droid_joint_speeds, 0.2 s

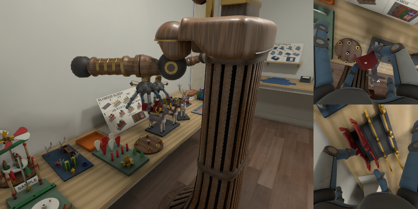R joints 64 84 -107 99 76 -68 -77, 693 -415 115, 13 1 -99, -43 90 -5, 86, tips 0 -53 179, 146 0 157, 0 52 179, -146 0 157. L joints 29 89 -98 133 80 -86 -104, 454 12 236, 7 1 -100, 88 -48 5, 70, tips 0 45 179, 132 0 168, 0 -45 179, -131 0 168. Torso joints 381. Base. Camera -368 931 711, 58 -74 -35, -79 -61 -2

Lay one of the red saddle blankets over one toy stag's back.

[0.00, 0.00, 0.00, 0.00, 0.00, 0.00, 0.00, 0.56, 0.000, 0.000, 0.000, 0.000, 0.000, 0.000, 0.000, 0.000, 0.000, 0.000, 0.000, 0.000, -0.53, 0.06, -0.08, -0.11, 0.00, 0.05, -0.96, 0.72, 0.000, 0.000, 0.000, 0.000, 0.000, 0.000, 0.000, 0.000, 0.000, 0.000, 0.000, 0.000, 0.001, 0.000, 0.000, 0.00]
